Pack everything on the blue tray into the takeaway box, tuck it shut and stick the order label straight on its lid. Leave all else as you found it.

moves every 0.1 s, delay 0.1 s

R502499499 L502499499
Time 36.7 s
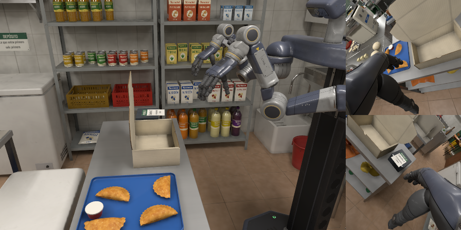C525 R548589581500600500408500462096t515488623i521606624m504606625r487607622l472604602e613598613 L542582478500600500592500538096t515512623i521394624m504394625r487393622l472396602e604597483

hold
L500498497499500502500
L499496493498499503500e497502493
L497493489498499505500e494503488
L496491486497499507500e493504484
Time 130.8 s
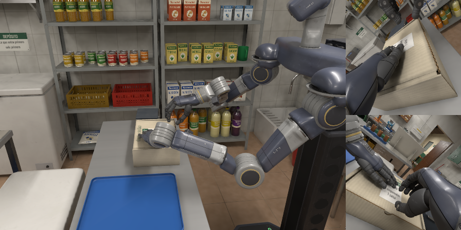C525 R505617495456590496410456493024t515527624i521566626m504567625r488567622l472569610e566624568 L487642471491596526526528408030t556396574i527357597m504346601r482355598l460378587e567628425

R511489517500500502500t500483500i500517500m500516500r500512500l500515500 L505495501m499511511
R513487520500500502500t500477500i500523500m500518500r500518501l499521499e499494507 L516495512l500498498
R514487520500500502500t500474500i500525500m500524500r500523500l500521495e499493507 L526499523i500501501r500502502l500498498
R515486520500500503500t500478499i499521499m500525500r500522500l501517494e499494506 L521505519i500496496m502506506r500502502
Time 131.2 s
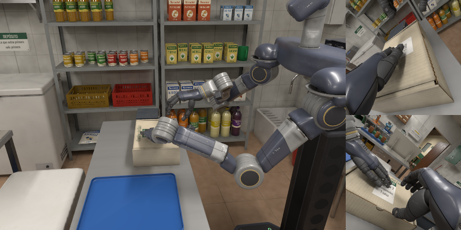C525 R508613501454589496412454493063t515507625i522587626m504584626r488583623l471589609e569624571 L491639473492597524528525407025t556396574i526362602m502352607r482360603l460377585e567629426

R514486521t500485498r500515499l501513494 L510510508i500495495m503506505r501500500
R512488521499501502500i500506498r500510499l500506497 L504513501m504505505r501498498
R511489519r500506499l500503498 L503513500m504504504r501498498l500501501
R507494513500500501500 L503505502m505504505r501497497
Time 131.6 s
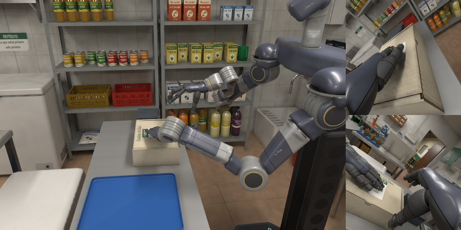C525 R514606509451587496413450494096t515488623i521603625m504606626r488604622l472604603e574623576 L494641476492596525528526408029t556396574i526357597m502348604r482358600l460376584e571632427

L506497503m504505505r500498498l500501501
R501502503l499502499 L521496497m505505505r500498498
L534499488m503505505r500499499
L527504489m502502502
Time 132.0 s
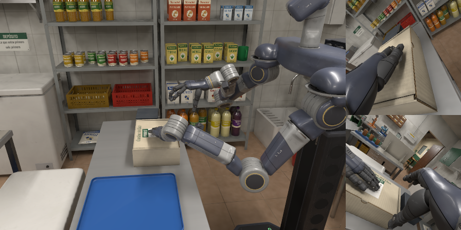C525 R515605511450587496414450494096t515488623i521601626m504606626r488606621l472603603e576623578 L499640475493597523528524407028t556396574i526357597m506350606r482355597l460377585e572633426

L512508495m500502502
L503511499498501499500m500502502
L501510500m500502502
L501502502
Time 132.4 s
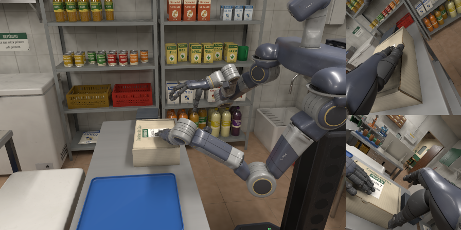C525 R515604510450587496414450493096t515488623i521601626m504606626r488606621l472605602e576623578 L504641472493597523527525407030t556396574i526357597m506346601r483354597l460377585e578637425

L498495502m499505506
L484494493m499505506r500501501
L473498483
L480503485
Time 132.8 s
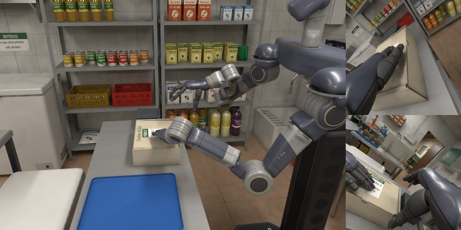C525 R515605511450587496414450494096t515488623i521601626m504606626r488606621l472605602e576623578 L499640469493597522527523407029t556396574i526357597m506348604r483355597l460377585e574635425

L494508494m498503502
L501510499m497503502
L502508499
L502494500
